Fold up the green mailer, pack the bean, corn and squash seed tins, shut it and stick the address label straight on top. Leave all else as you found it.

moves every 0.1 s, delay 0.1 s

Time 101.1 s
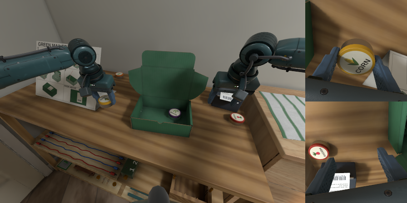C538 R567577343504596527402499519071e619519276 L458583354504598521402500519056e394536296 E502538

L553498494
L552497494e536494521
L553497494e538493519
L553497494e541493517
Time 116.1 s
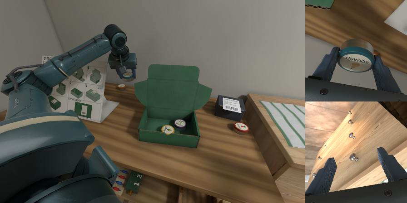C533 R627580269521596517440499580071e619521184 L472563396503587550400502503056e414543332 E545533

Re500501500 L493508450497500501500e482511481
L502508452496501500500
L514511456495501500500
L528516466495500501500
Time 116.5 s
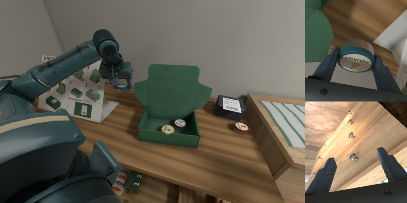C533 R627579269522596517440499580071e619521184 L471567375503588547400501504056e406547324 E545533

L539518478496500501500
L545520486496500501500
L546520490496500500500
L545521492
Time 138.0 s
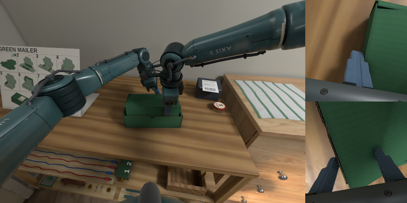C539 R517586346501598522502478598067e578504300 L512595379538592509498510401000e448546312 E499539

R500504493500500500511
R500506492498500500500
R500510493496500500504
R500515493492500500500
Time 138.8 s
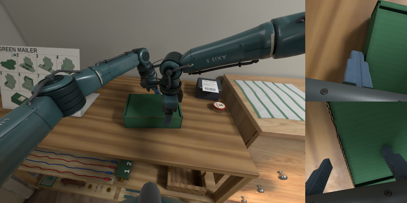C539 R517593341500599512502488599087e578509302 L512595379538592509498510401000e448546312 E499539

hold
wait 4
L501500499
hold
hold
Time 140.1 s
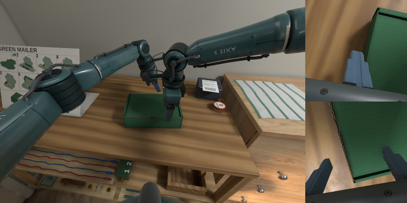C539 R517584341495599513502487599082e583506299 L511586380536593511498512401000e449541312 E499539

R533468514502499508460 L461476479501500503500
R538473515502499508460 L457481474501500503500
R540475516502499508500e533508481 L457484472501500503500
R538477516502499508500e527508482 L457484472501499502500
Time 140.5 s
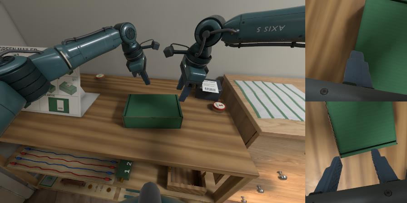C539 R531569347482597516502484599046e599507291 L496574372532594513498514401000e428535310 E499539

R523486509501499505500 L457484472501499502500
R508496503 L456484471501500503500e456492477
L455484471501500503500e459490475
L460486474500500503500
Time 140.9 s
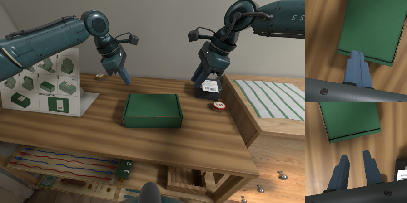C539 R541562351474595517502483598024e607509286 L477566360529594516498517402000e407531302 E499539

L476492484
L492499494
L499501499
hold
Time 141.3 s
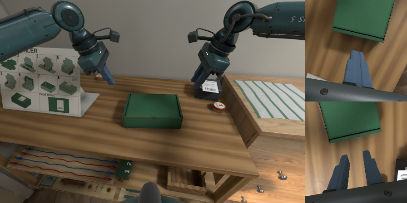C539 R541563351474595517502483598024e607509286 L466562353526595517498518402000e397530295 E499539

hold
hold
B498498498
L500500500 B491492491
B482484482
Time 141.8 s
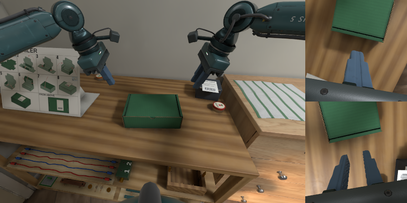C539 R541563351474595517502483598024e607509286 L466563353526595516498517402000e398530295 E499539

B474477475
R501499499 B469473470
B468472468
B470474470
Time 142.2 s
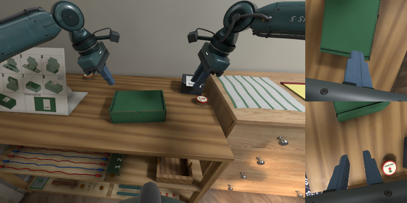C539 R541563351474595517502483599024e607509286 L466562353526595516498517402000e398530295 E499539

B475478475
B482484483
B491492492
hold
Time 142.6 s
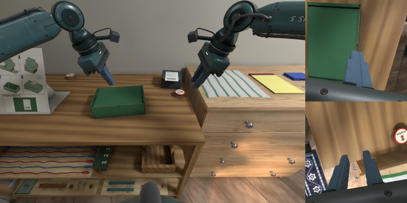C539 R541563351474595517502483598024e606509286 L465562353526595516498517402000e397530295 E499539

hold
hold
hold
hold
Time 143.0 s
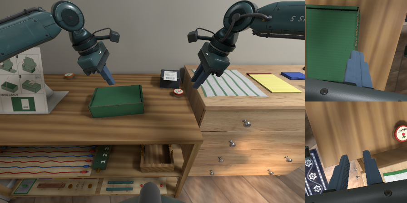C539 R541563351474595517502483598024e607509286 L465562353526595516498517402000e397530295 E499539

hold
E504498
E521492
E545483
E561476
E557478
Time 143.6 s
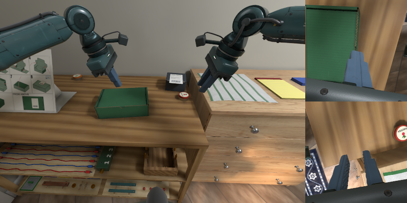C537 R550563347476595519510483598024e611510278 L475563355527595514491517402000e403530303 E503537

hold
hold
hold
hold
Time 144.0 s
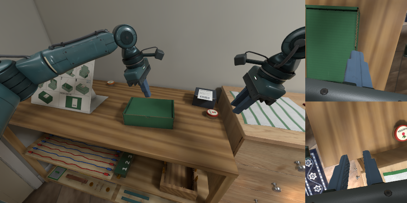C533 R572565335480595523528483594024e618511255 L499565357530595509472517406000e419532320 E514533

hold
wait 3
R497500501500501502500
R491499504501502505500
R484499508502503508500e498500504
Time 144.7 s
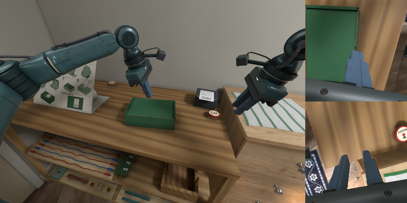C533 R572565335478595524530483594024e618511255 L500565357530595509471517406000e419532320 E515533

R477498511502504512500e496500506
R471495515502506516500e496502507
R466492518502509520500e496503509
R463489522502511524500e495503510
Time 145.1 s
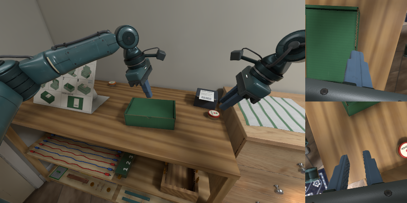C533 R560563341461587529541488590024e617512257 L500565357530595508471517406000e419532320 E515533

R462486525502513526500e495504510
R463482530501516529500e494506512
R466478534500519531500e493506513
R472476538499522533500e493507513
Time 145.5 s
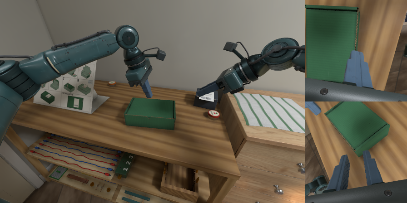C533 R544557353438566543561507579024e614513263 L500565357530595509471517406000e419532320 E515533

R480475541498525535500e493508514
R489477544496527535500e492509514
R500481546494529535500e491510515
R510487545493530534500
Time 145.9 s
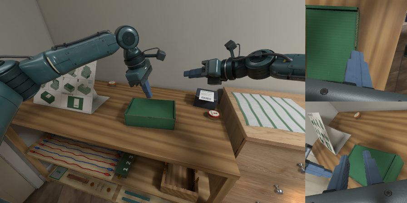C533 R536547372433534566573546551024e610517269 L500565357530595509471517406000e419532320 E515533

R519495543492532533500
R527505539491533532500e489512515
R533514534490533529500e490513513
R536522527489533527500e490512512
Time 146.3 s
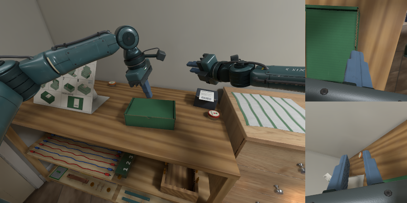C533 R546546390460516590555583510024e606521276 L500565357530595509471517406000e419532320 E515533

R537528518489533524500e490512512
R536534510488532521500e490511511
R533536503488529518500e490509510
R529536498489526515500e490508509
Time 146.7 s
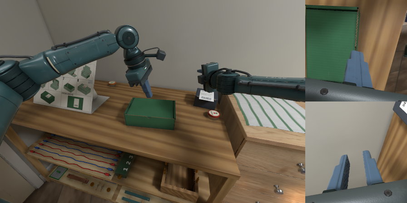C533 R561559397500525597520595476024e601526281 L500565357530595509471517406000e419532320 E515533

R524535493490524512500e491509508
R520531490491521510500e492507507
R515526489492517508500e493505506
R512520490494513505500e495504504
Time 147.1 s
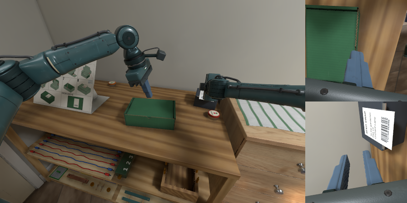C533 R572573393526540588491591460024e598530284 L500565357530595509471517406000e419532320 E515533

R508515492495510503500
R504510495497506502500
hold
hold
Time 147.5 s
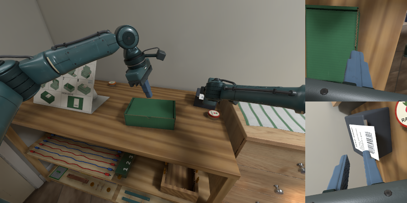C533 R575579390535547581482588457024e596531285 L500565357530595508471517406000e419532320 E515533

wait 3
R500499501
hold
hold
R499513494507501497500
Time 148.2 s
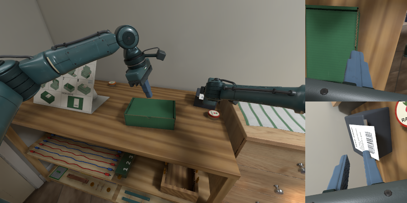C533 R575578390535547581482588457024e596531286 L500565357530595509471517406000e419532320 E515533

R498525490513501494500
R500531498515500494500
R504528509513500495500
R507518517507500497500
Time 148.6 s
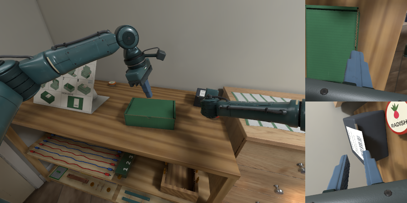C533 R574587389537531587488595471024e596539287 L500564357530595509471517406000e419532320 E515533

R509506521e489510506
R506500514e492502504
Re497500502
hold
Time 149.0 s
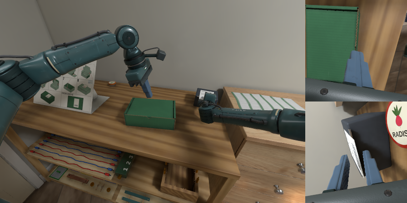C533 R577591396538524589490597478024e592545289 L500565357530595509471517406000e419532320 E515533

R500500500500500500476
hold
hold
hold
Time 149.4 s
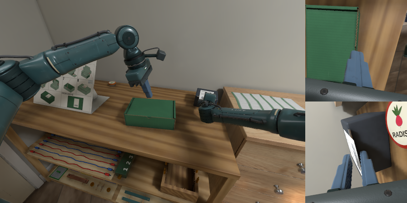C533 R577592396538525589490597477011e592545289 L500565357530595509471517406000e419532320 E515533

hold
hold
hold
hold
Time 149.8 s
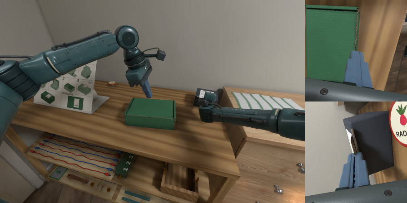C533 R577591396538523589491597478000e592545289 L500565357530595509471517406000e419532320 E515533

hold
hold
R497483494 L489502515498499499500
R494462488 L478505530495497497500
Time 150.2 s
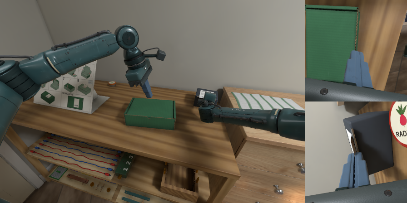C533 R577590396538524589491597478000e592545289 L500565358530595508471517406000e419532320 E515533

R485454483e509467492 L473505534494496496500
R477462483e500472496 L474505535495496496500
R464480485499498500500e492483501 L475506536495497496500
R453494487500495500500e485492506 L474506535495497497500
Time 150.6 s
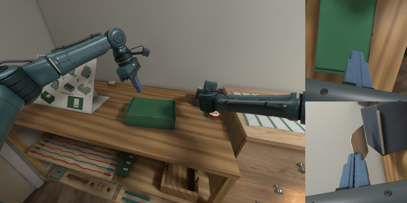C533 R569573389538524589490597478000e595533287 L488567374535594502478510403000e418535321 E515533

R448501488500494500500 L474508534495496497500
R448502488500495500500 L476513532495496497500
R449504489499495500500 L484524523495496497500
R448504489499494500500 L492532513496497497500
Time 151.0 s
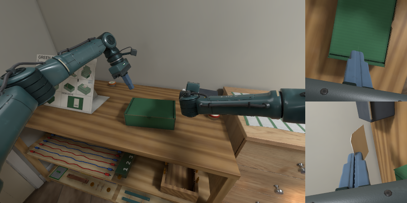C533 R547573384530525592492597476000e587532290 L477572388540592496483503401000e425537323 E515533

R448503488500494500500e472501509 L497523506498498498500
R448503488500494500500e470500508 L499508502
R449503488500495500500e469502507
R449504488499495500500
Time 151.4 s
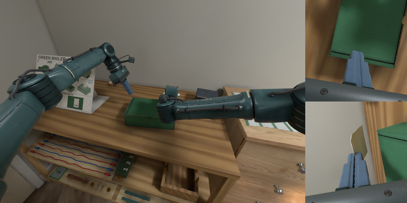C533 R523575379522525594494597475000e575533294 L476580390542591494486500401000e427541324 E515533

R448503488499494500500 L500500500
R453503489500494500500
R471502494
hold
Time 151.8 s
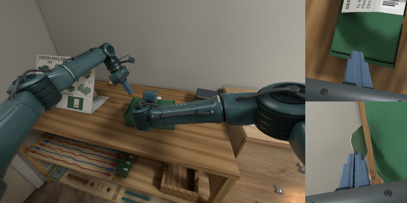C533 R502576374514526596496597474000e562536296 L476580390542591494486500401000e427542324 E515533

R500500500
hold
hold
hold
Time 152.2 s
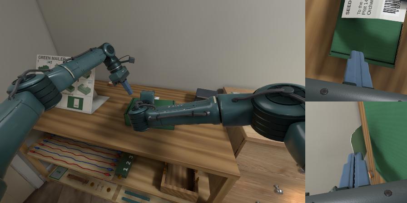C533 R501576374514526596496597474000e560536296 L476580390542591494486500401000e427541324 E515533

hold
R501500500 L499500501
hold
L500500500
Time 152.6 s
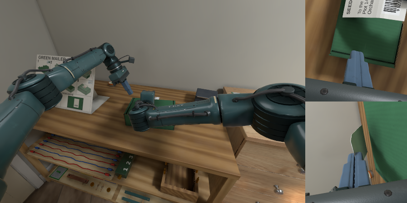C533 R502576374514526596496597474000e560536296 L476580391542591494486500401000e427541324 E515533

hold
hold
R500507498 L500500500
R499514496e498504500
R499514497
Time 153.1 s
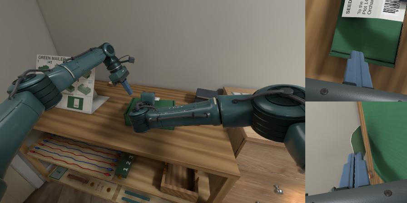C533 R502578373514526596496597474000e560537296 L476580391542591494486500401000e427541324 E515533

R499510498 L503500499
R499512496 L518503495
R499515493 L533508491e505502501
R499517493 L540510489
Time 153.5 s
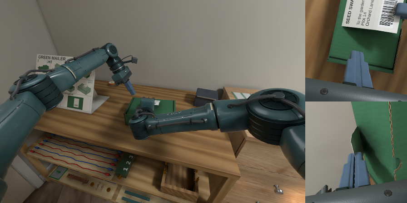C533 R501584372514526596496597474000e559539297 L481580389542591494486500401000e428542324 E515533

R500517495 L541510488
R500510497 L538515489
R500503499 L532520491
L519522495
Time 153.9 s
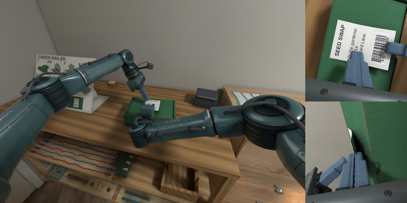C533 R501589370514526596496597475000e559543297 L498586384542591494486500401000e432544325 E515533

L506522498
L500514500
hold
hold
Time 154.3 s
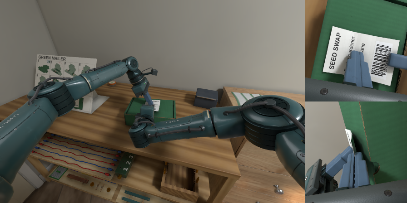C533 R501589370514527595497596474000e559543297 L502591383543590495486501401000e434547326 E515533

R500495501501500500512
R500493500
R499494495
R499500490 L500507500
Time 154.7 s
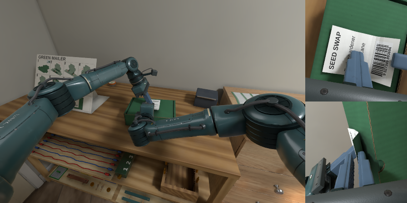C533 R501587370514526596497597474012e559542297 L502592383543590494486501401000e434548326 E515533

R499501490
R501499489500500500528e501495500
R516493485499500500500e516488499
R532488482498500501500e535481496 L500506499
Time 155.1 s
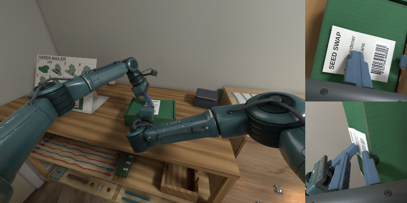C533 R501587364514526596497597474025e560541297 L502592383543590495486501401000e434548326 E515533

R542487485497500501500 L499497493
R544487491497500500500 L498488485
R545487494498501500500 L496486477e477493495
R546487496498501500500 L495495471e473496493
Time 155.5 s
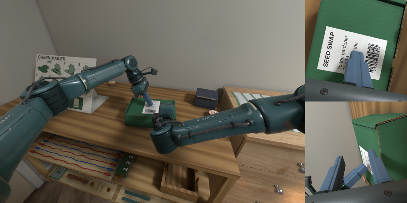C533 R519581358514530595496595471040e577533294 L501589378542591494486500401000e430547325 E515533

R547489497498500500500 L496509477
R547489497498500500500e542485476 L499516489
R546489497498500501500e538486474 L501503503
R542489497498500501500e535489473 L501487514
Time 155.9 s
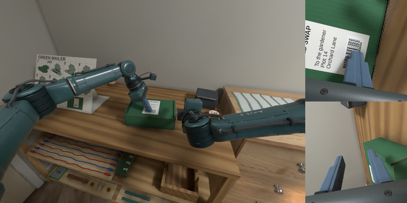C533 R540575356514532594495595468040e596527285 L500592371542591494486500401000e422548323 E515533

R526493498498500500500e521494483 L504487525
R508499499 L505495533
L505500535
L505502533
